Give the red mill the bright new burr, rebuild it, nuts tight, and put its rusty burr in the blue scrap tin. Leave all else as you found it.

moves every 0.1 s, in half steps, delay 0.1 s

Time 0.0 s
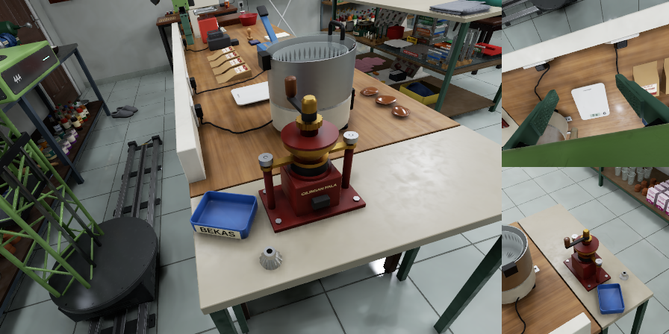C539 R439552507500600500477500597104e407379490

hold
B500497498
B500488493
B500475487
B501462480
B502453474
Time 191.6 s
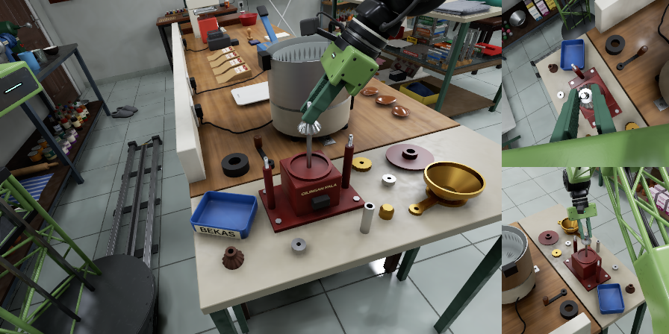C539 R515568358443582504507500600021e474431361

R500576500
R500572500
R500564500
R500546500
R500528500
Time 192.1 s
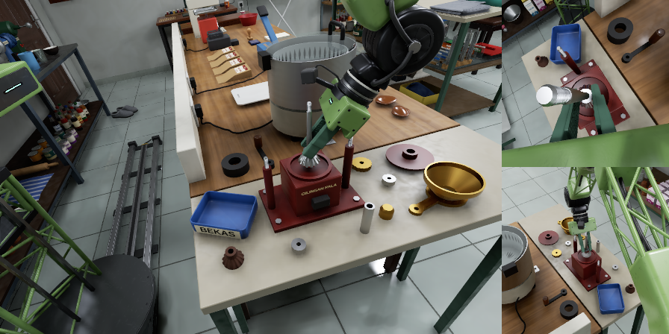C539 R515586358443582504507500600021e479443361

R500512500
hold
hold
R500500500500500500514
hold
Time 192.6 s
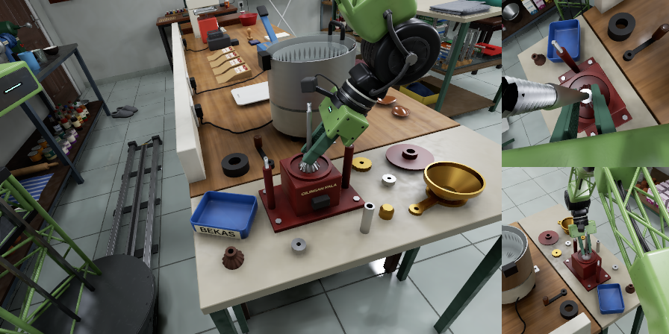C539 R515587358443582504507500600022e480445361

hold
hold
hold
hold
R500472500
R500442500
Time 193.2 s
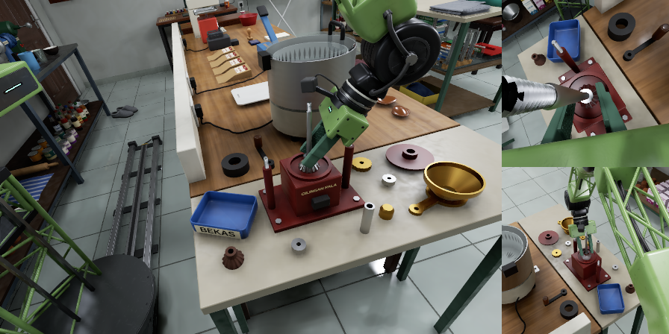C539 R516585358443582504507500600035e479443361

R500414500
R500402500
R500394500
R497396500
R496412502
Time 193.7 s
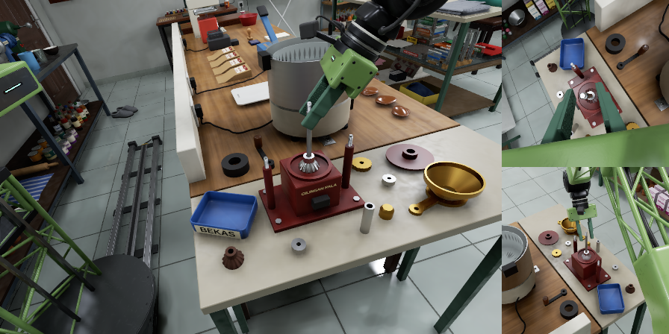C539 R515559358443582504507500600035e471425361

R495434506
R481464518
R465492528501504501500
R449522543501506501500
R438546551500508500540
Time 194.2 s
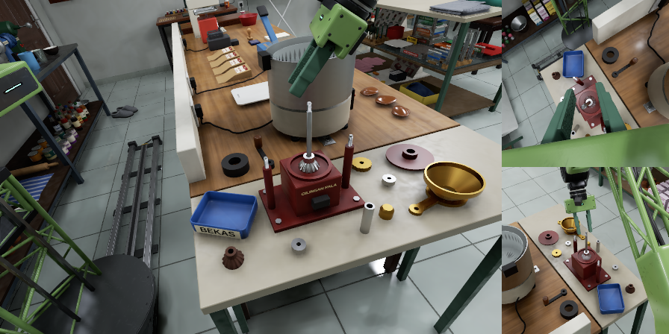C539 R508552364443582505509499600035e466416364

R435560557500510500540
R437564556500512500540
R439568550500512500540
R441572551500512500533
R442574550500512500500
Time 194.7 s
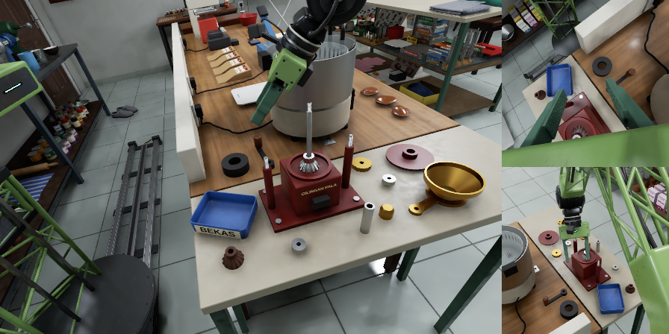C539 R491570379444582511519500598083e468419372

R443576548500512500500
R446578545500510500500
R449580545500510500500
R452582542500510500500
R456582538500510500500
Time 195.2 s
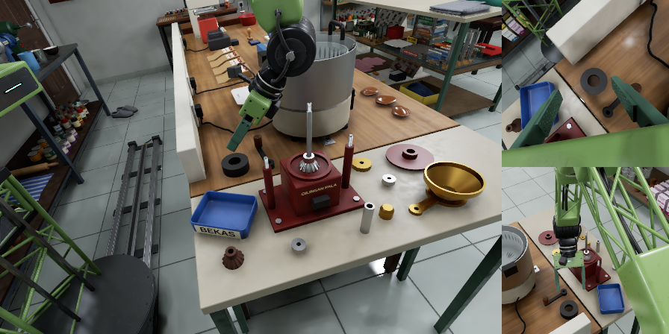C539 R477591391445582516528501596088e474430379

R471570528
R483554515
R493530504501502499500
hold
hold
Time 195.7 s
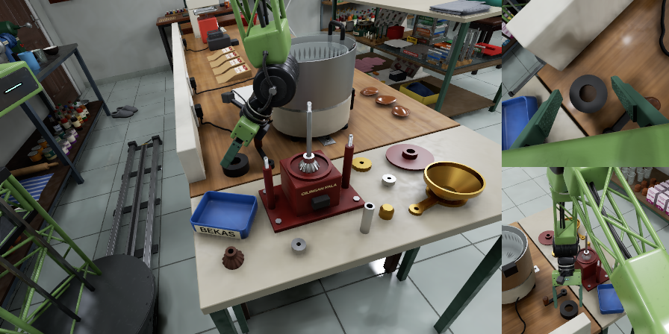C539 R473603395446582518532500595088e478440382

hold
R500518500
R500534500
R500540500
R500534500
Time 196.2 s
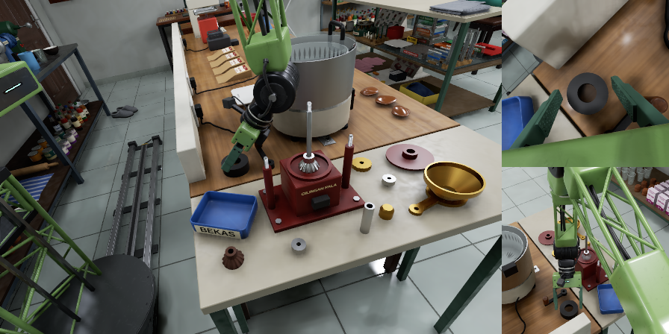C539 R473609395446582518532500595088e480445382

R499520499
hold
R500502500
R500500500500500500476
hold
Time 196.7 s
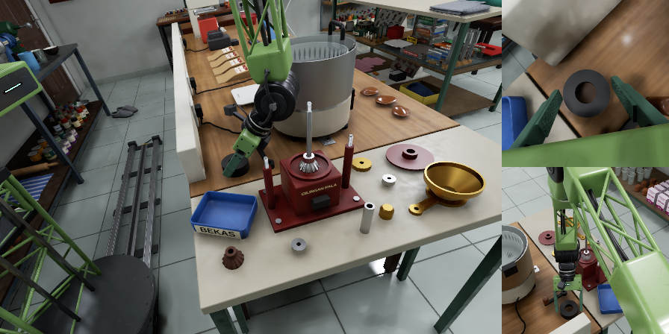C539 R473612395446582518532500595087e481447382

hold
hold
hold
hold
hold
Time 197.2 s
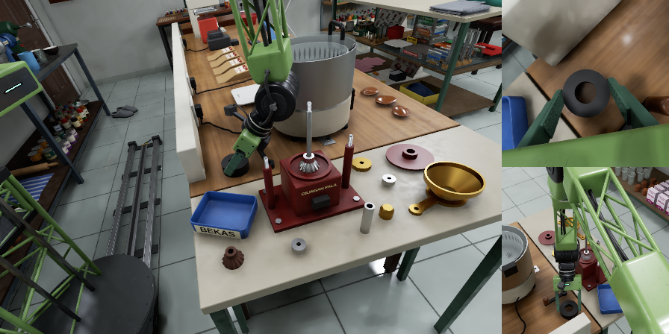C539 R473612395446582518532500595075e481447382

hold
R500474500
R501446499500498500500
R505414494500496500500
R511394491501494501500
R518388487501492501500
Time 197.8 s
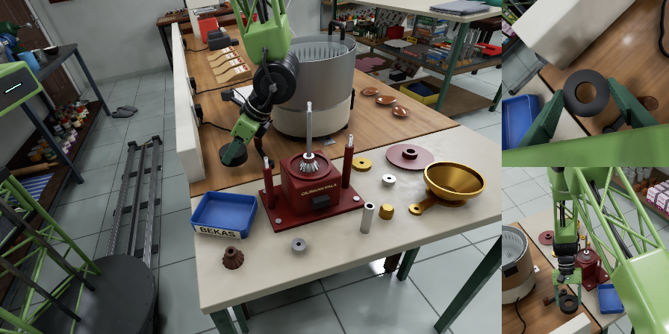C539 R474596394445582517529500596075e475433381

R522390480500490500500
R530396474500490500500
R537400469499492501500
R544406465499492501500
R550412462501490501500
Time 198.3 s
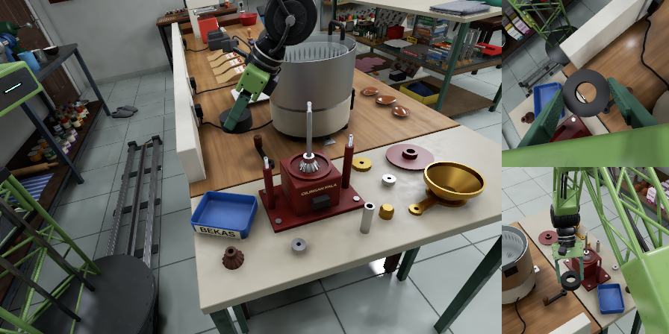C539 R482569387444582512521500598075e465414377

R555416456501490501500
R561422450500490500500
R566430447500490500500
R570438443500490500500
R575450438500492500500
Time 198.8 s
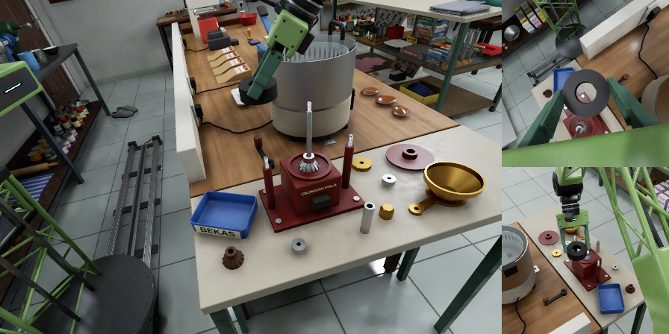C539 R499549373443582507512500599075e461408369

R577462438500492500500
R575480441500492500500
R565496449
R543516466499498501500
R521526484
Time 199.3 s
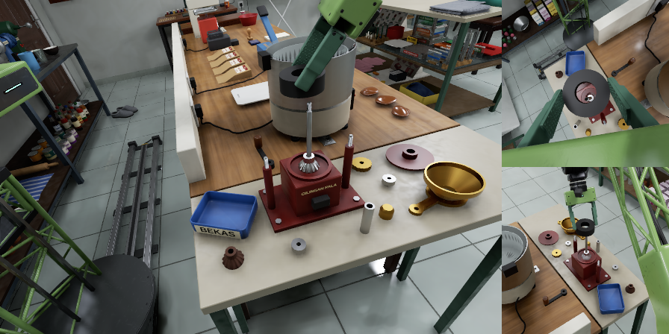C539 R516545359443582504507500600075e466417362

R506520497
hold
hold
hold
R500520500
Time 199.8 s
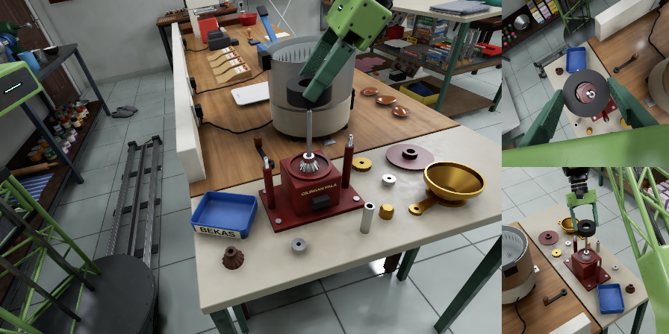C539 R517548358443582504507500600075e467419362

R500544500
R500564500
R500572500
R500574500
R500574500
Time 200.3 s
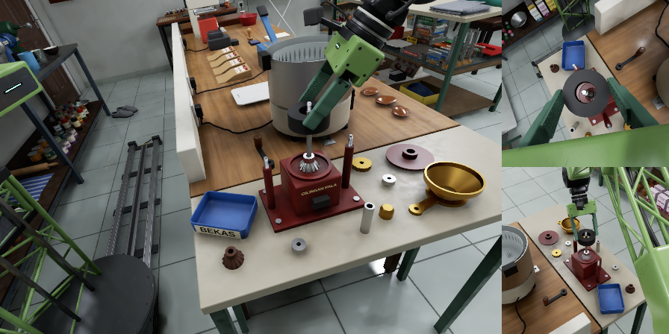C539 R517565358443582504507500600075e473430361

R500572500
R500570500
R501560501
R500546500
R500522500
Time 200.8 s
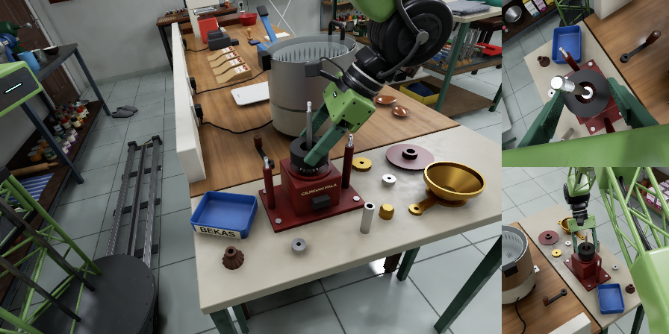C539 R517582358443582504507500600075e479442361

hold
R500496500
hold
hold
hold
R500498500
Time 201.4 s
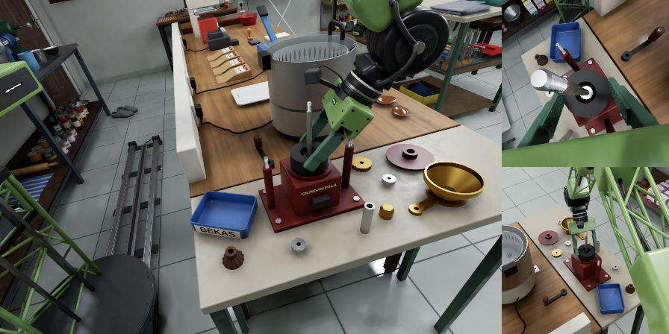C539 R517583358443582504507500600075e479443361

R500504500
R500506500
R500508500
R500506500
R500506500
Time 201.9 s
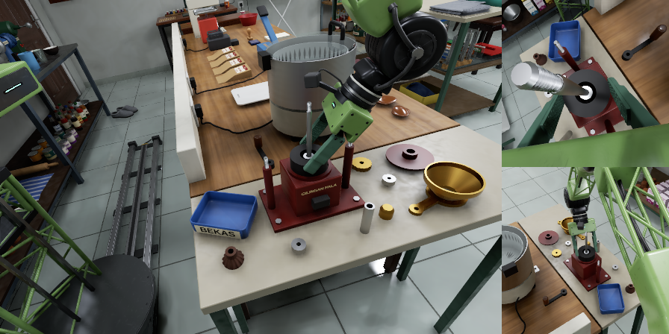C539 R517586358443582504507500600075e480445361

R500504500
hold
hold
hold
R500500500500500500513
hold
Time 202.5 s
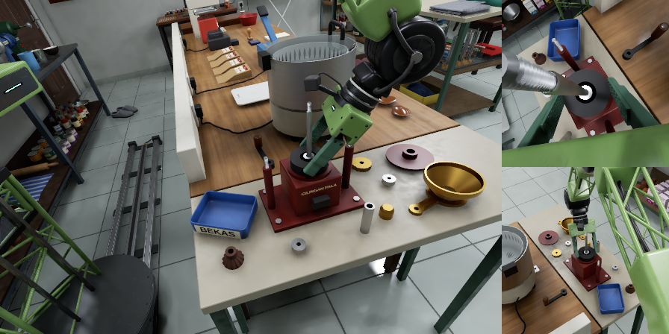C539 R517587358443582504507500600075e480445361

hold
hold
hold
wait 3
R500470500
R500438500
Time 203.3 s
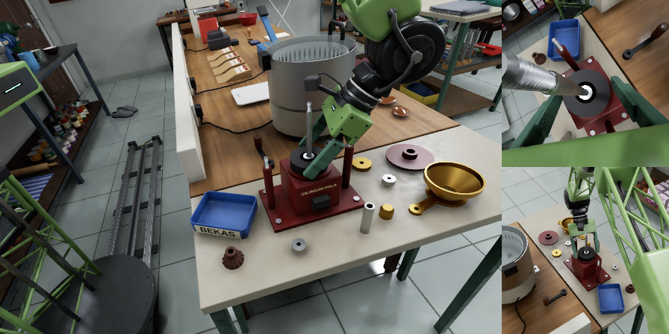C539 R517586358443582504507500600088e479444361

R500408500
R500396500
R501390501
R500394500
R504420498
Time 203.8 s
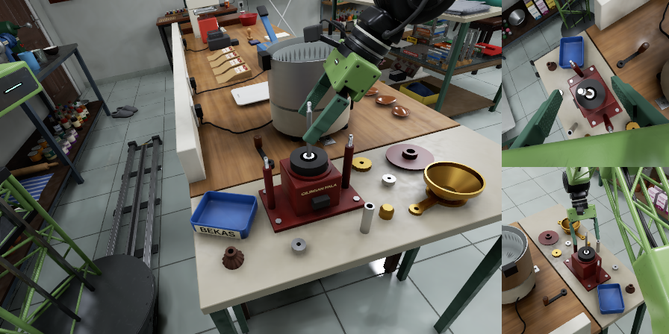C539 R517560358443582504507500600088e471425361

R513454495500498500500
R536496490501494496500
R562532487501492490460
R583556482501486482460
R594566479501478473460
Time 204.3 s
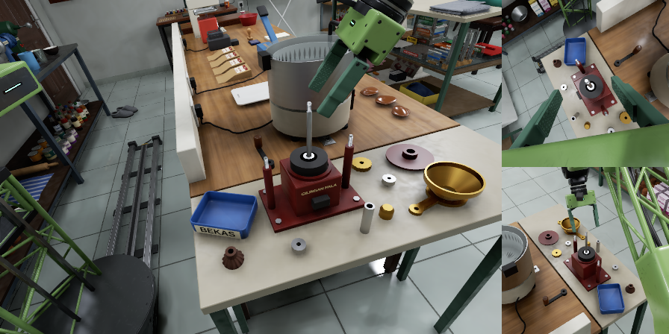C539 R527556356447585502502499600086e473429361

R597570479502474469460
R600574479502474469460
R600574479503476467473
R597574482506476467500
R594576482508474469500
